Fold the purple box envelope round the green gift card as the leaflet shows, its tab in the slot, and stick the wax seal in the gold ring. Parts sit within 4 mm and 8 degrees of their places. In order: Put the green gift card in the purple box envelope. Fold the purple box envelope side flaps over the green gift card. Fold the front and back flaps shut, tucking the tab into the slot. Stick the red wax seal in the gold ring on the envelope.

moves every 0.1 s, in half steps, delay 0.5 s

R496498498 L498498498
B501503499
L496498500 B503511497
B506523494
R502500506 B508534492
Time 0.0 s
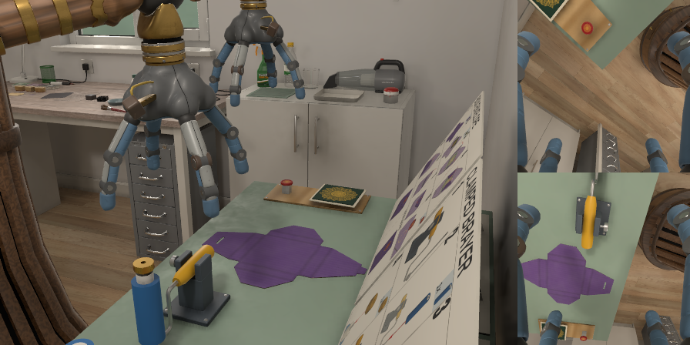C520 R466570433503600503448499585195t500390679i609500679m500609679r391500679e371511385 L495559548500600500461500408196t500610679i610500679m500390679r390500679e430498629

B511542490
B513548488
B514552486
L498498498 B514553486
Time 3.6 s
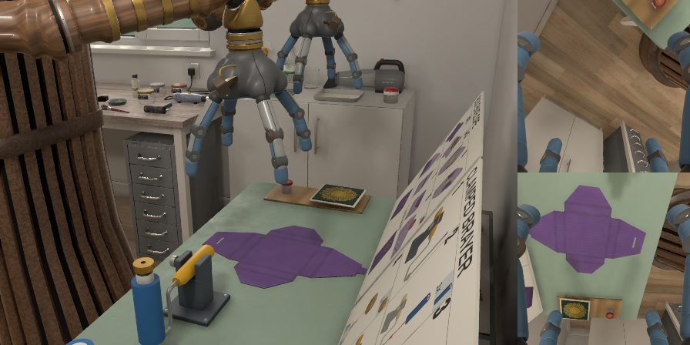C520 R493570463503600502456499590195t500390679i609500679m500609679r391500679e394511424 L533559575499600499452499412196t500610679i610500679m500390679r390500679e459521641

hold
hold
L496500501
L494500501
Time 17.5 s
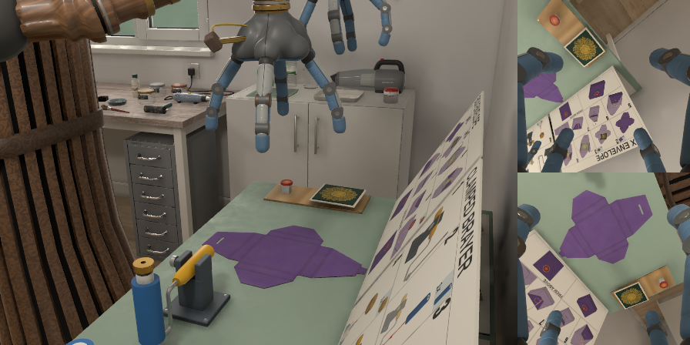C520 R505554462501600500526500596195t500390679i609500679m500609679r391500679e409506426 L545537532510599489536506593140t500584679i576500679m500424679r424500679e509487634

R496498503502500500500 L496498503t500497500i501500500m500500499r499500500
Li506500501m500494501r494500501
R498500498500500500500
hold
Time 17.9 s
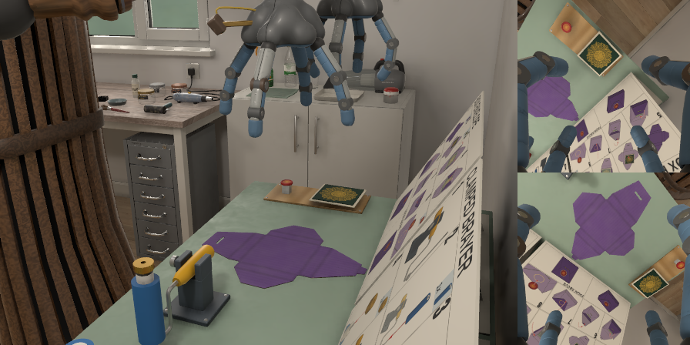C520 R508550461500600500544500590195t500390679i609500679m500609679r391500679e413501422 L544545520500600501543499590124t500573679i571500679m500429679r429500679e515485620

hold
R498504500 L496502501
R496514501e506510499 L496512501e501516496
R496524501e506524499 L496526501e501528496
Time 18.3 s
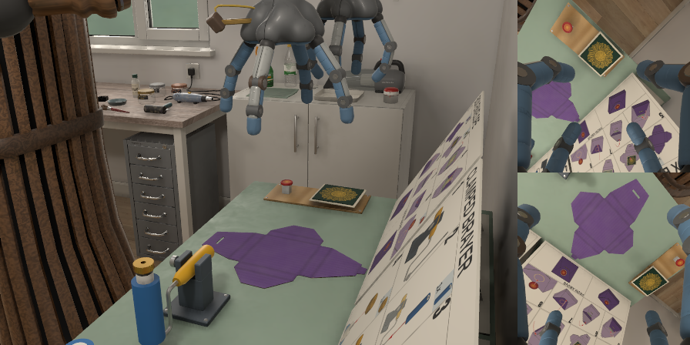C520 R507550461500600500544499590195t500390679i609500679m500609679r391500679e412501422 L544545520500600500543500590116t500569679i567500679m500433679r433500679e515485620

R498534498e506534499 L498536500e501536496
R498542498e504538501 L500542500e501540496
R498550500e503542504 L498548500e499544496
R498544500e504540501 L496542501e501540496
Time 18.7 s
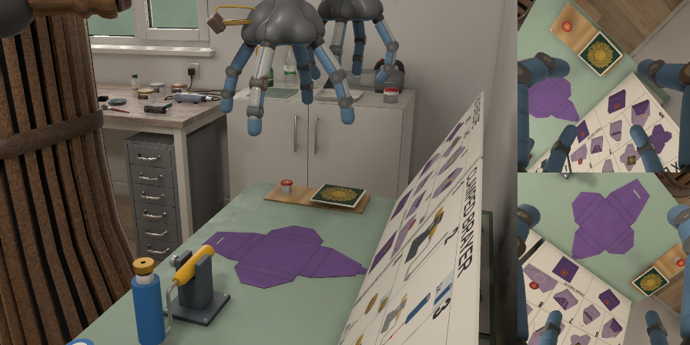C520 R508551461500600500544500590195t500390679i609500679m500609679r391500679e412502422 L544546520500600500543500590119t500569679i570500679m500430679r430500679e515486620

R496540501e504538501 L496540501e501540496
R496536499e504538499 L496536501e501538494
R496538499e504538501 L498536500e501538494
R498536500e506536501 L498534500e503538495
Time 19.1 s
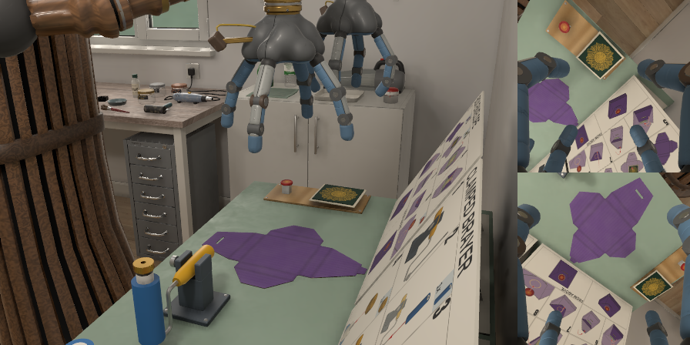C520 R508560461500600500544500590195t500390679i609500679m500609679r391500679e412511423 L544555520500600500543500590119t500569679i570500679m500430679r430500679e514496620

R498538500e506538501 L498538498e503540495
R498540500e506538499 L498540500e501540496
R496542501e504538501 L498542500e501540496
R496538499e504538501 L496538501e501538496
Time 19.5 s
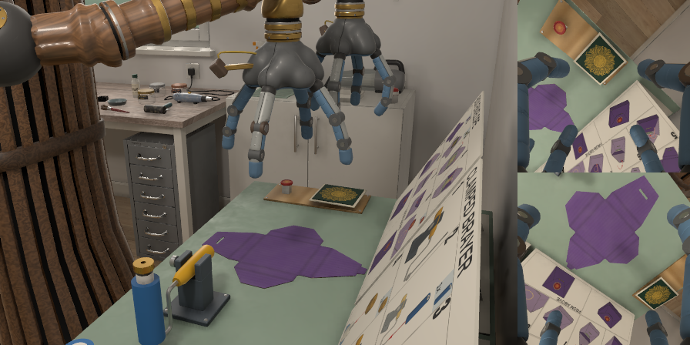C520 R508569461500600500544500590195t500390679i609500679m500609679r391500679e412520423 L544565520500600500543500590119t500569679i570500679m500430679r430500679e514504620

R498536498e504538501 L496536501e501540496
R498538500e506536501 L498536500e501540496
R498538500e506536501 L498538498e503538494
R498536500e506536499 L498536498e503538495
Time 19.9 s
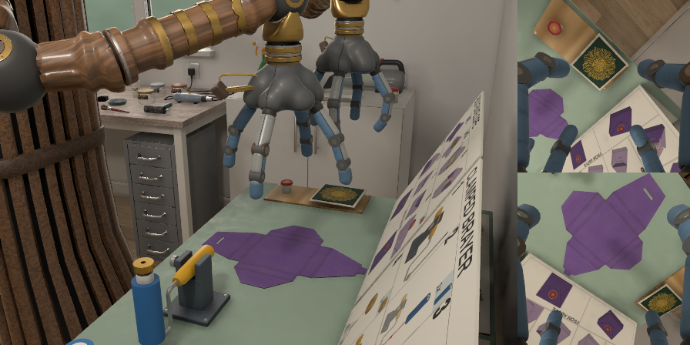C520 R508578461500600500544500590195t500390679i609500679m500609679r391500679e412529423 L544574520500600500543500590119t500569679i570500679m500430679r430500679e514513620

R498538500e504538499 L498538500e501540496
R496536501e504538501 L498536500e501540496
R496538501e504538501 L496536501e501538496
R498536500e506536499 L496534501e503536495
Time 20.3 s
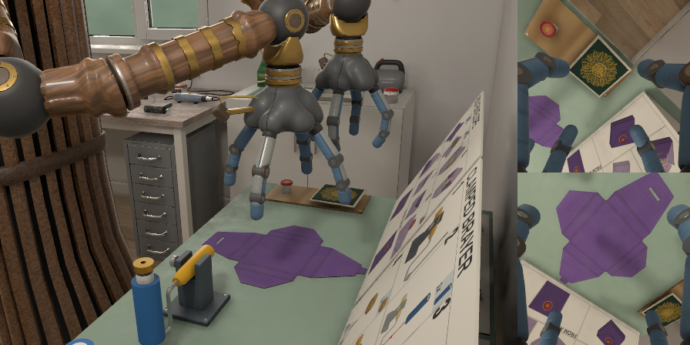C520 R508587461500600500544500590195t500390679i609500679m500609679r391500679e412538423 L544583520500600500543500590119t500569679i570500679m500430679r430500679e514522620

R498528498e508534499 L498528500e505534495
R498516498e508524499 L498516500e505524495
L498506500
hold
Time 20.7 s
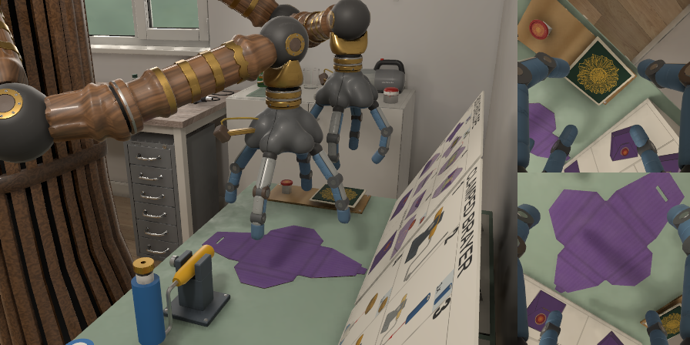C520 R508595461500600500544500590195t500390679i609500679m500609679r391500679e412547423 L544591520500600500543500590119t500569679i570500679m500430679r430500679e514531620

hold
hold
hold
R496514503e503490492 L494514497
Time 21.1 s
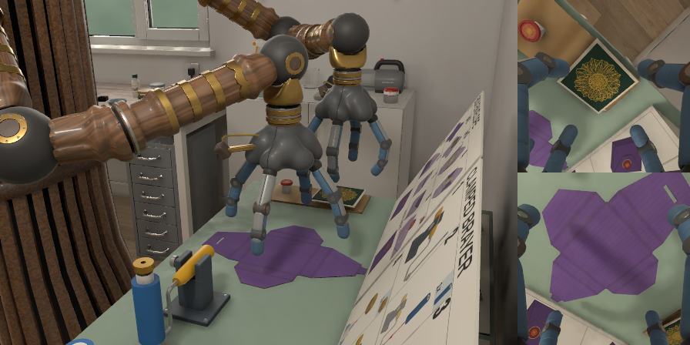C520 R508601461500600500544500590195t500390679i609500679m500609679r391500679e413552422 L544597520500600500543500590119t500569679i570500679m500430679r430500679e515536620

R493532505e502486484 L487532496
R491550505e495500495 L485554494500502500500
R491562507 L485564494
R495554505 L487556496498500500500
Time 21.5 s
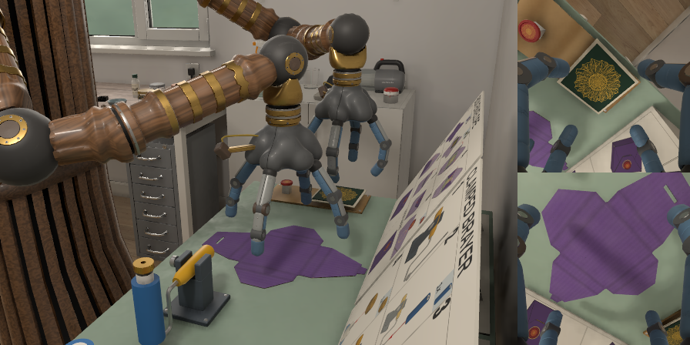C520 R508601461500600500544500590195t500390679i609500679m500609679r391500679e413552422 L544597520500600500543500590119t500569679i570500679m500430679r430500679e515536620

R496538503 L494540499
R498520500500500500500 L496524501
R496516501 L498512500
hold
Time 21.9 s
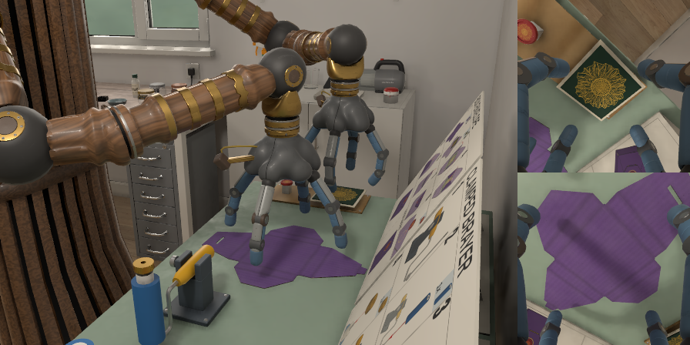C520 R506609462500600500544500590195t500390679i609500679m500609679r391500679e411552421 L542606519500600500544500590119t500569679i570500679m500430679r430500679e512541619

L500504498
hold
hold
R498512500 L498498502t500494500i494500500m500506500r506500500
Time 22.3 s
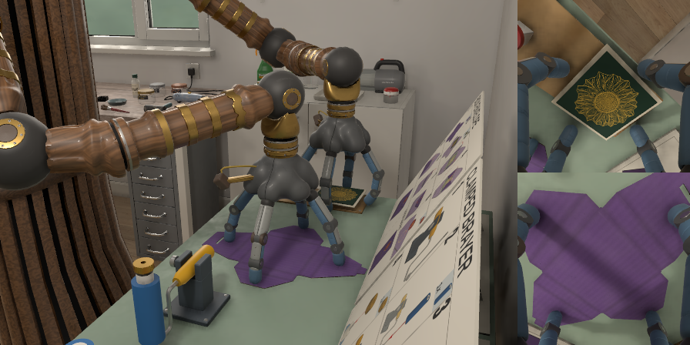C520 R506615462500600500544500590195t500390679i610500679m500610679r390500679e410553422 L540613519500600500544500590119t500569679i569500679m500430679r430500679e510543619

R498508500 L497492506t500489500i489500500m500511500r511500500
R496506503500502500500 Lt500489500i488500500m500512500r512500500
R495506505500506500500 L498498502t500498499i496500499m500504499r505500499
R491506509500512500500 Lt500494499i492500499m500509498r509500498
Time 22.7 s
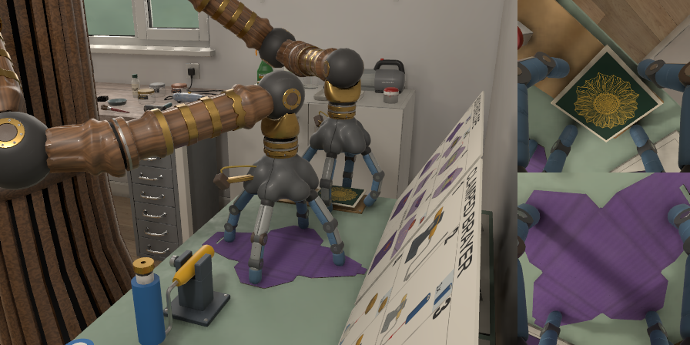C520 R506615462500600500544500590195t500390679i610500679m500610679r390500679e410553422 L541614519499600500544500590119t500569679i570500679m500430679r430500679e510543618

R490506514500518500500 L498502500i492500499m500510498r509500498
R488508516500524500500 Lt500491499i490500499m500511498r511500498
R486508518500528500500t500501501 Lt500491498i489500498m500512498r512500498
R485506520500532500500 Lt500491498i488500498m499513498r513500498
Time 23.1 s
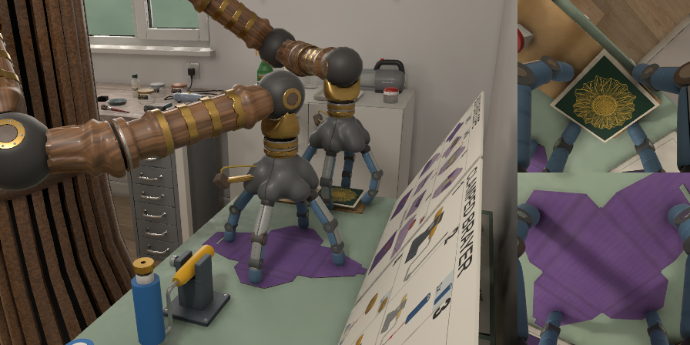C520 R506615462500600500545500589195t500390679i610499679m500610679r390500679e410554423 L541613520500600500544500590101t500560679i560500679m500439679r439500679e510544620

R485506524500536500500t500502501i499502501 Lt500491498m499514498r514500498
R483508525500538500500m499500500e493522523
R483508525500538500500m498500500r501499500e491520523
R483508525500538500500i500502500
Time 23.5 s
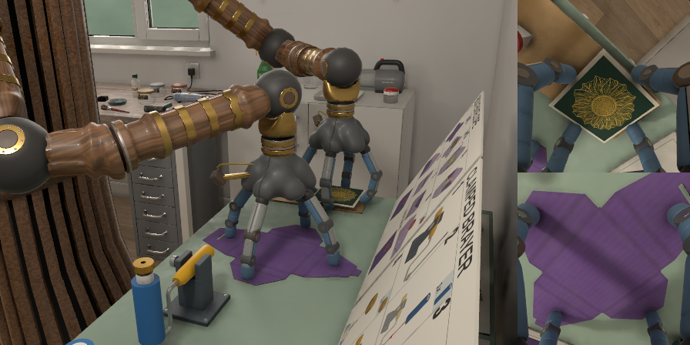C520 R505615465500600500556500583195t500390679i610499679m501610679r390501679e409557426 L541613520500600500544500590100t500559679i559500678m500440679r440500678e510544620

R483508525500536500500t500501500i500503500r501498501
R485508522500534500500
R487508520500532500500
R486508518500528500500m499499501
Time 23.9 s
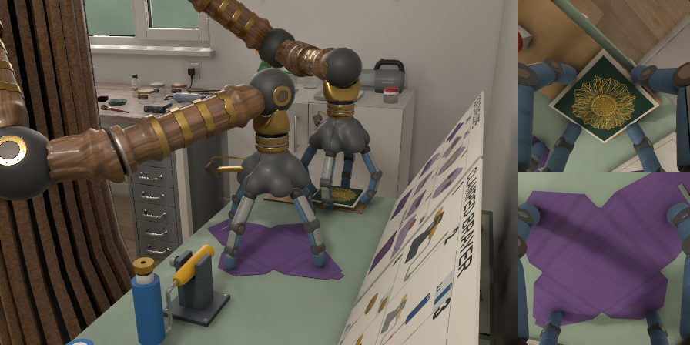C520 R502615469500600500575500566195t500390679i610499679m501610679r390501679e407561430 L541613520500600500544500590099t500559679i559500678m500440679r440500679e510544620

R488508514500522500500
R491508509500516500500
R493508507500512500500i500501499
Rr502497500
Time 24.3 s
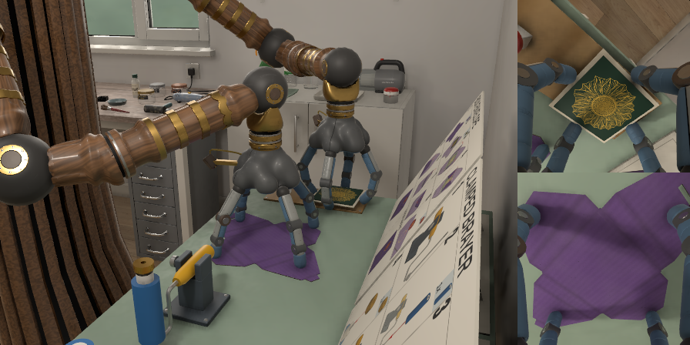C520 R499615474500600500589500546195t500391679i609500679m500610679r390501679e404566436 L541613520500600500544500590099t500559679i559500678m500440679r440500679e509544620

Ri501501499
Ri501501500
Rm500498500r502498501
R496504503t500503500i496500500m500496500r504499501
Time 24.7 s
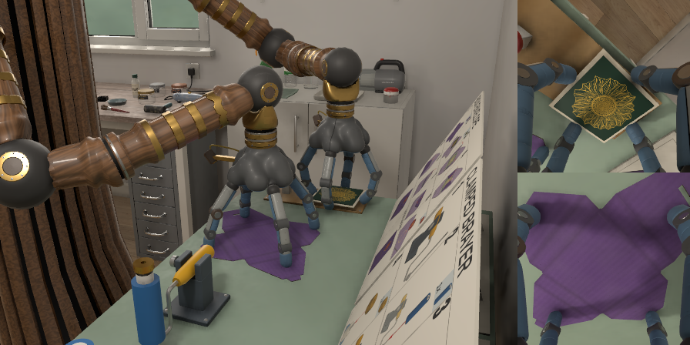C520 R497615476500600500594500534195t500391679i609501679m500610679r390501679e403568439 L541613520500600500544500590099t500559679i559500678m500440679r440500679e509544620

R496490501t500508500i490500500m500491500r509500500 L498496498
R494472497t500512500i487500500m500487500r513501500e508482473 L498490498
R485444482501498496500t500510500i488500500m500488500r511501500e507456432 L496480499500502500500
R475424463503496494500t500508500i488499500m500489500r511501500e495436406 L491470495
R460420447505492491500t500505500i488499500m500488500r512500500e475424390 L484462488500506498500
R453426436507490491500t500505500i488500500m500488500r512500500e456418385 L477460481500510500500
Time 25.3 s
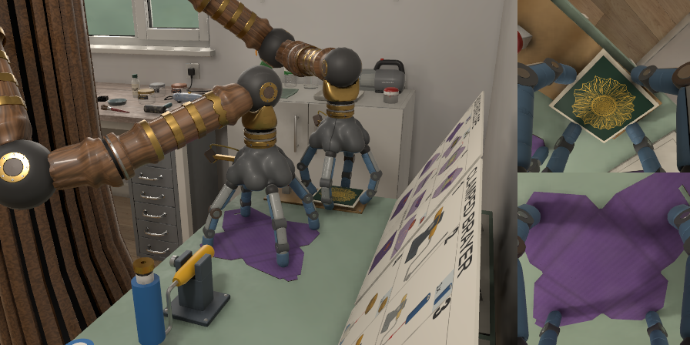C520 R497615477500600500595500532195t500392679i608501678m500609678r391499679e403568439 L541613520500600500544500590099t500559679i559500678m500440679r440500679e510544620

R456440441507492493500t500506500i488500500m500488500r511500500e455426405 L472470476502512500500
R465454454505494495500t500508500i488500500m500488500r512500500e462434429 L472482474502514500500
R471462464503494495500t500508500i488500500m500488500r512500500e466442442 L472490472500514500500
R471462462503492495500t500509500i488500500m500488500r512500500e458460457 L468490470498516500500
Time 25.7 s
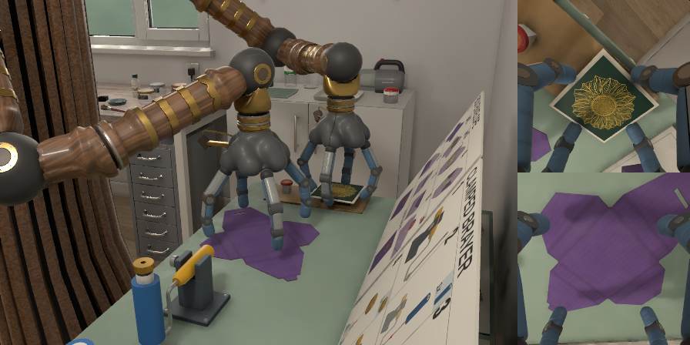C520 R494602472504600501594496534169t500405679i592500679m500593679r407500679e401556420 L540609519500600499545501589099t500559679i559500678m500440679r440500679e511542620

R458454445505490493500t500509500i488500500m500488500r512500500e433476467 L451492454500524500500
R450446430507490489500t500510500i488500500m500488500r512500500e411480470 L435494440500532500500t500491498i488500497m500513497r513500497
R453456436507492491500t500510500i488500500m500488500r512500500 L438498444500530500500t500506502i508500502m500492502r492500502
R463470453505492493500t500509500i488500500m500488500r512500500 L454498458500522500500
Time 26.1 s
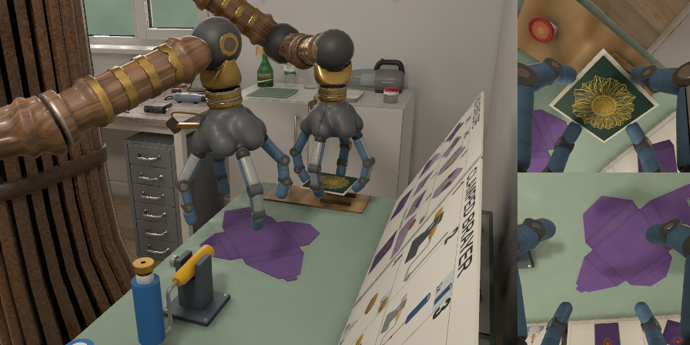C520 R486590460510599505591489539146t500413679i577500679m500579679r421500679e391542403 L534603514500600500553500585099t500559679i559500678m500440679r440500679e514540615

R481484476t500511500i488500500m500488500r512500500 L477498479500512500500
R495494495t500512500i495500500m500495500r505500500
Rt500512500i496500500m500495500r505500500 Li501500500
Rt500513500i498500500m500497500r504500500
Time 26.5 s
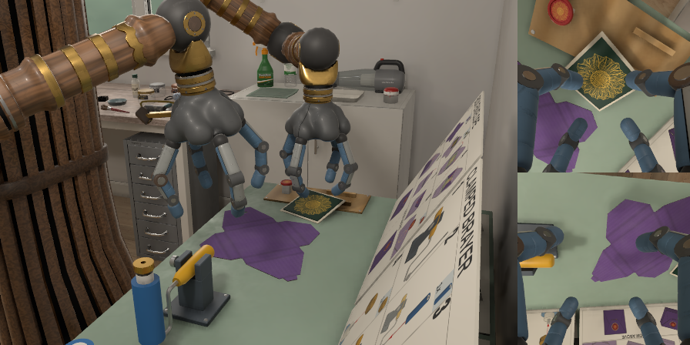C520 R477580447516598509587481545120t500425679i563500679m500564679r435500679e373538397 L523602503500600500569500572075t500549677i546500676m500454676r454500676e516538605

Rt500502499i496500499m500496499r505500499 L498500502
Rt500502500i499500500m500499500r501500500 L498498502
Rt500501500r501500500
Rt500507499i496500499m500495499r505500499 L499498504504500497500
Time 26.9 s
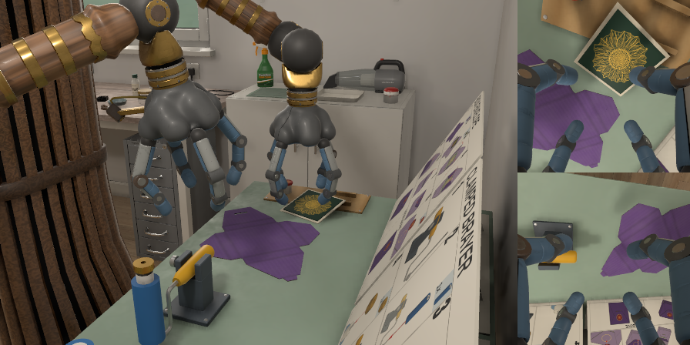C520 R474578443518598511585479547095t500439679i552500679m500553679r447500679e369537396 L519602498501600500574499567094t500557679i557500679m500444679r443500679e516538602

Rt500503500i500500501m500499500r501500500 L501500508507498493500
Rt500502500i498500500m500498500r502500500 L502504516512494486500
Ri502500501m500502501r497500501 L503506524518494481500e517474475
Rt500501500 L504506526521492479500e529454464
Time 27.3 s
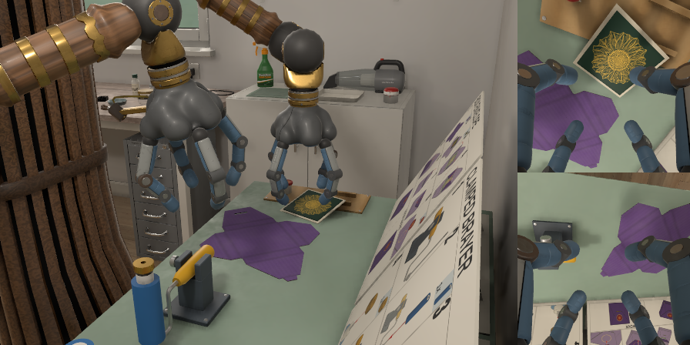C520 R474578443518598511586479547086t500445679i549500678m500550679r450500679e369537396 L519602499501600500574499567094t500557679i557500679m500444679r443500679e516538603

Rr498500500 L504510526523492477500e532446455
Ri501500500 L503516520521494479500e527448448
L502520514518496481500e521454447
L501520510513496488500e514466458
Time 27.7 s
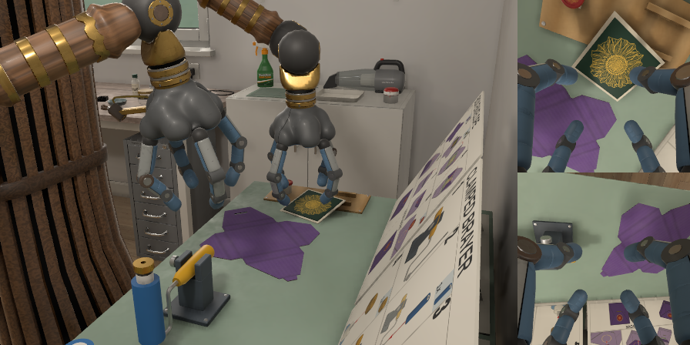C520 R474578443518598511586479547079t500449679i548500679m500548678r452500679e369537396 L520602501508599507572489569094t500557679i557500679m500444679r443500679e518535599

L503518508507498495500e508478473
L507512509e505488491
L510506513500498500500e503496504
L514500514500496500500
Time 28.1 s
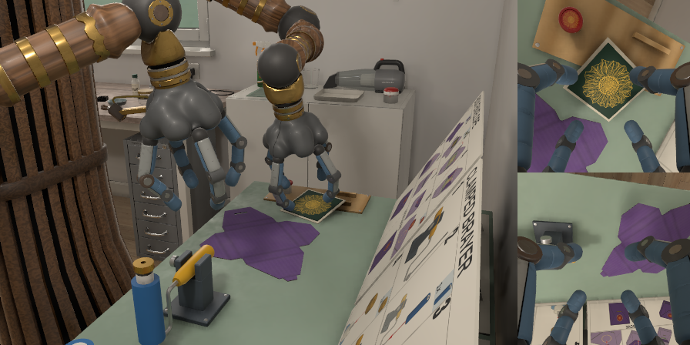C520 R474578443518598511586479547080t500450679i549500679m500550679r450500679e369537396 L521605506523594524565467569094t500557679i557500679m500444679r443500679e524524590

L516498514500496500500
L516498514498496500500
L516500514498496500500
L516500514500496500500
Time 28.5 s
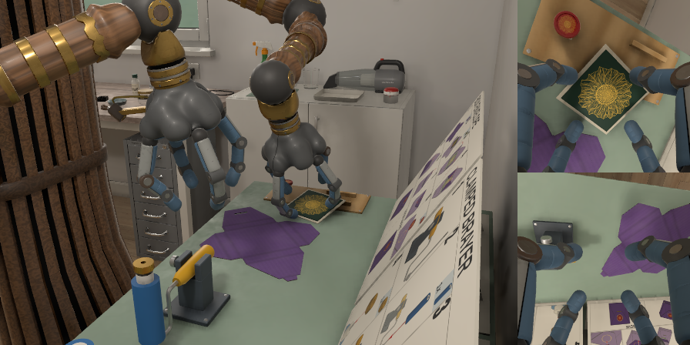C520 R474578443518598511586479547080t500450679i550500679m500550679r450500679e369537396 L523609508527592529562461568094t500557679i557500679m500444679r443500679e526521587

L514498514500496500500
L512498513500496500500
L507498509
L503500506
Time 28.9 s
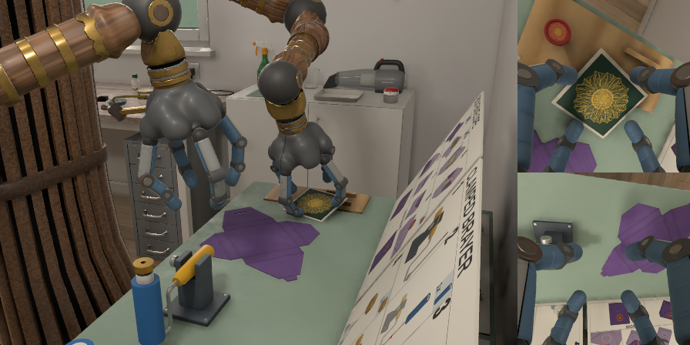C520 R474578443518598511586479547080t500450679i550500679m500550679r450500679e369537396 L526609511526592529560461570094t500557679i557500679m500443679r443500679e526521591

hold
hold
hold
hold
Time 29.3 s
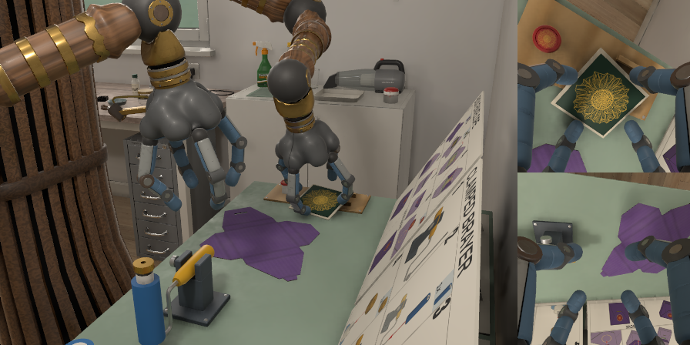C520 R474578443518598511586479547080t500450679i550500679m500550679r450500679e369537396 L529609513524592530558461572094t500557679i557500679m500443679r443500679e526520593

L500498502
L501498504
L501500504
hold
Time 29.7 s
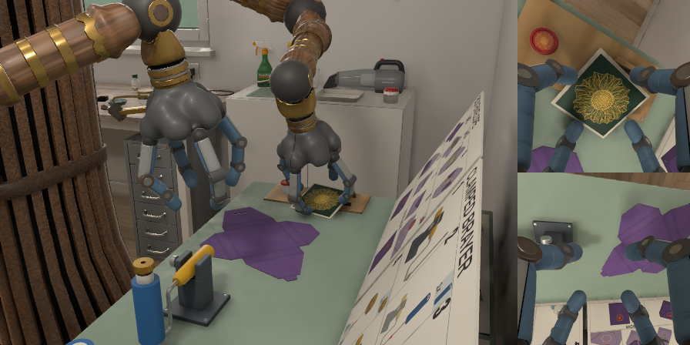C520 R474578443518598511586479547080t500450679i550500679m500550679r450500679e369537396 L530609513524592530558461572094t500557679i557500679m500443679r443500679e526520593

hold
L501498504502498498500
L503496506
L507496507504496497500
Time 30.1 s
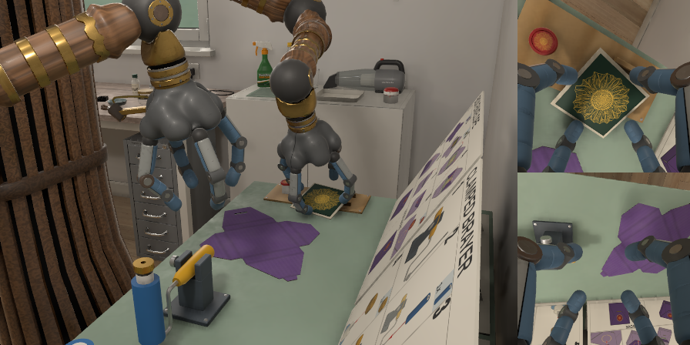C520 R474578443518598511586479547080t500450679i550500679m500550679r450500679e369537396 L530609514525592530558461572094t500557679i557500679m500443679r443500679e526520593

L509496509505496495500
L509496509507496495500e505484481
L509496509507496495500e509474479
L507496507503496495500e507478481
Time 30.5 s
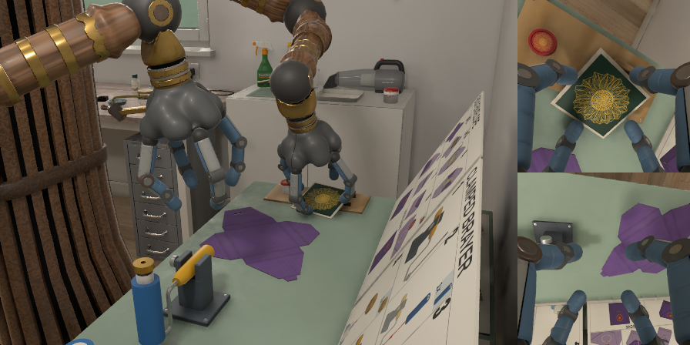C520 R474578443518598511586479547080t500450679i550500679m500550679r450500679e369537396 L530609514525592531557460572094t500557679i557500679m500443679r443500679e526520593

L503498506502498498500e506482485
L498498502500498500500e505486489
L495498497498500502500e501496496
L493496495495500505500
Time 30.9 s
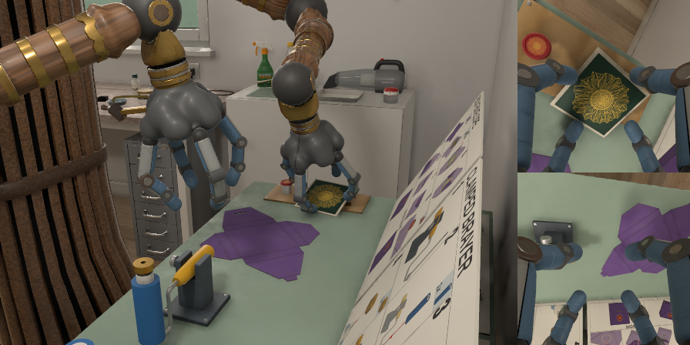C520 R474578443518598511586479547080t500450679i550500679m500550679r450500679e369537396 L533608516527589537553454572094t500557679i557500679m500443679r443500679e528517589

L493494495493500505500
L496494499493500505500
L498496500493500505500
hold
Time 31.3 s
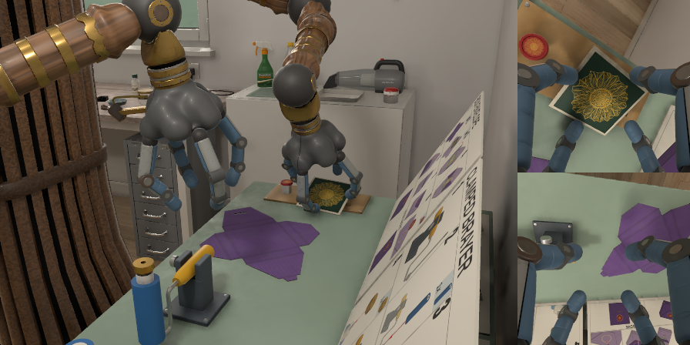C520 R474578443518598511586479547080t500450679i550500679m500550679r450500679e369537396 L533608516527589537552454572094t500557679i557500679m500443679r443500679e529514588

hold
hold
L503500506498498500500t500505500i505500500m500494500r494500500
L508500511496498503500t500511500i511500500m500489500r489500500
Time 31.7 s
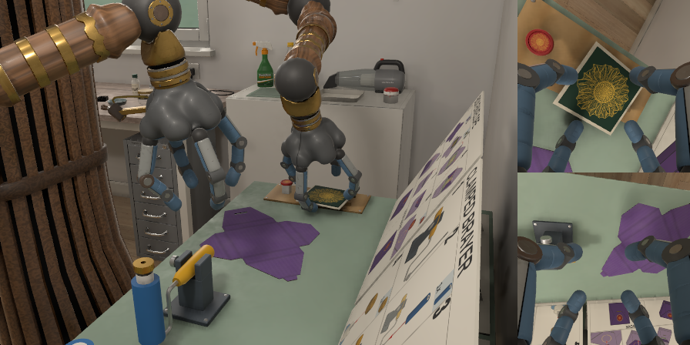C520 R474578443518598511586479547080t500450679i550500679m500550679r450500679e369537396 L532607514523592532554460574094t500557679i557500679m500443679r443500679e529515591

L510500515495498505500t500512500i512500500m500488500r488500500
L510500517493496505500
L513500518491494505500
L513502518489494508500
L513504520485494508500
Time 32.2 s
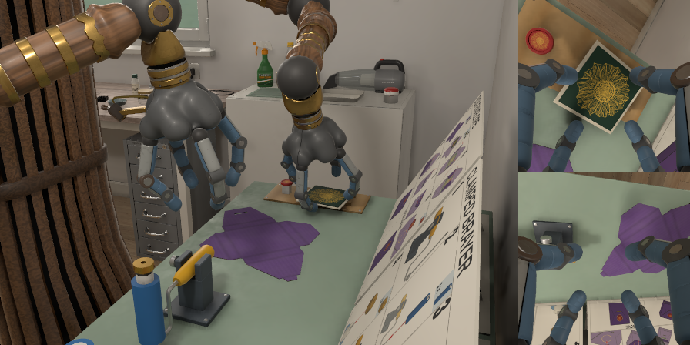C520 R474578443518598511586479547080t500450679i550500679m500550679r450500679e369537396 L533608515522592531553461575099t500560679i559500679m500441679r441500679e529515594

L513506520485494508500
L511506519485496508500
L508506515487496508500
L506504511491498507500
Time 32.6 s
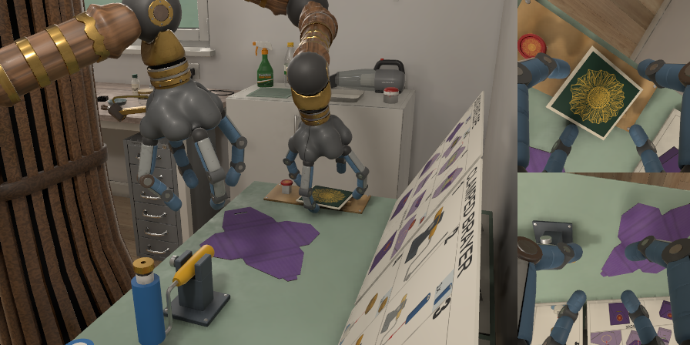C520 R474578443518598511586479547080t500450679i550500679m500550679r450500679e369537396 L535608518518595527552468579119t500570679i569500679m500431679r431500679e528516602

L503504506493498505500
hold
L498500500498500500500
L498498500
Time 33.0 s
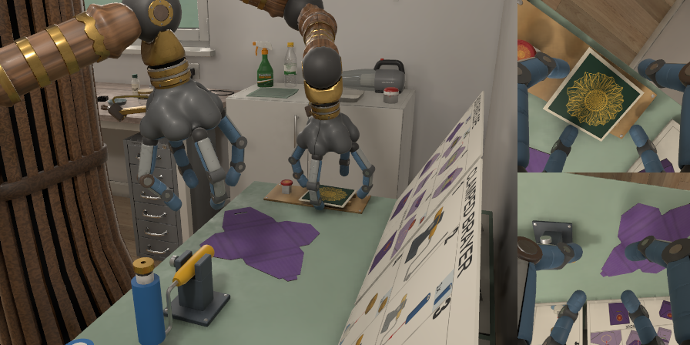C520 R474578443518598511586479547080t500450679i550500679m500550679r450500679e369537396 L538610521511598517551480584119t500570679i569500679m500431679r431500679e526519613

hold
L498500502498498500500t500497500i497500500m500503500r503500500
L494506501489492506500t500492500i492500500m500508500r508500500e491512519
L492512499479486511500t500488500i488500500m500512500r512500500
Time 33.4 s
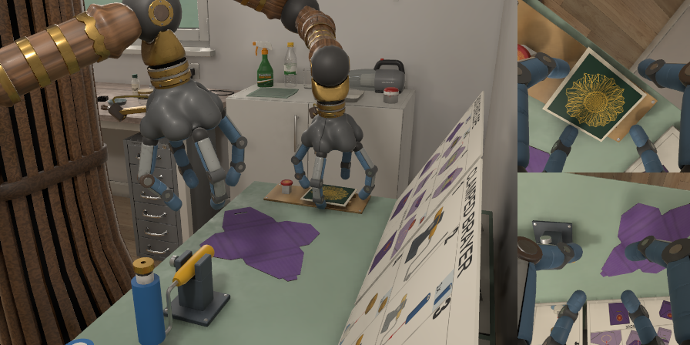C520 R474578443518598511586479547080t500450679i550500679m500550679r450500679e369537396 L539611522507599512550486585119t500570679i569500679m500431679r431500679e525520616

L494510501483488508500t500497499i495500499m500505499r505500499
L494506503491492505500t500499500i499500500m500501500r501500500
L496504501t500499500i500500501m501501500r501500500
L498502500498500500500t500494499i494500499m501507499r506500499
L498500500t500491499i488500498m500512498r512500498
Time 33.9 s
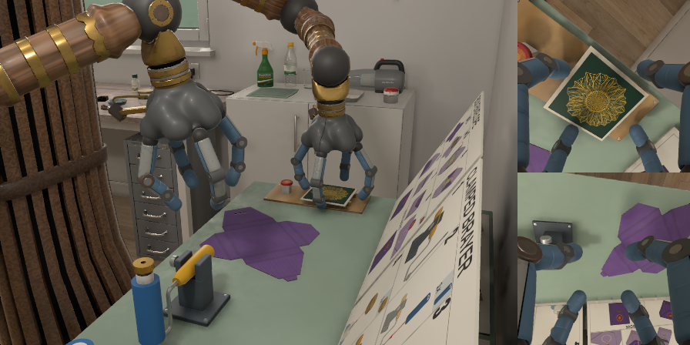C520 R474578443518598511586479547080t500450679i550500679m500550679r450500679e369537396 L538612522504600507547492588110t500565679i565500679m500435679r435500679e522522620

Lt500489498i485500497m500515497r515500497
Lr512500498
Lt500489498m500517497r509500499
Lt500492498i499500500m500512498r502500500
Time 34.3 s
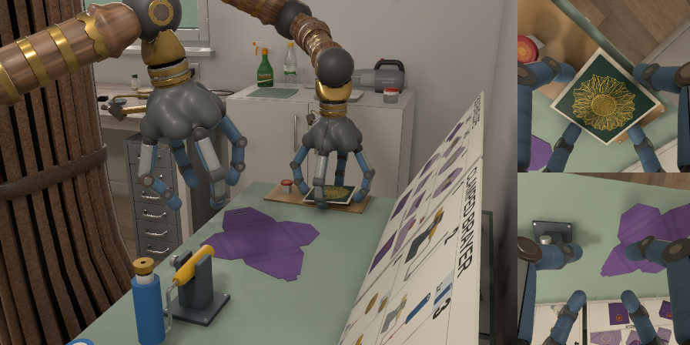C520 R474578443518598511586479547080t500450679i550500679m500550679r450500679e369537396 L537613521500600500543500590103t500561679i562500679m500439679r439500679e521525623

Lt500495499i498500500m501508499r497500501
Lt500507502i509500503m500490503r487500503
Li508500502m500490502
hold
